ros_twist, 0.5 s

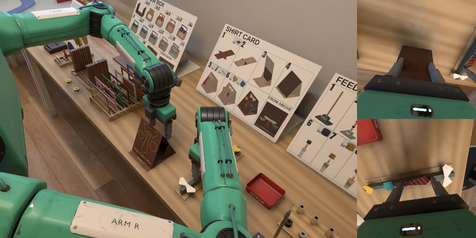R 581 -135 45, 0 0 -100, -97 -24 0, 75. L 504 42 91, 0 1 -100, 27 -96 -1, 70. Base. Camera 266 -572 751, 33 65 -68, 90 -44 1

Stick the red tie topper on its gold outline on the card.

right_twist: {linear: {x: -0.106, y: 0.017, z: 0.100}, angular: {x: 0.14, y: -0.59, z: 0.03}}
right_gripper: {position: 0.074}
left_twist: {linear: {x: -0.001, y: -0.001, z: 0.000}, angular: {x: 0.00, y: 0.00, z: 0.00}}
left_gripper: {position: 0.070}
cmd_vel: {linear: {x: 0.000, y: 0.000}, angular: {z: 0.000}}
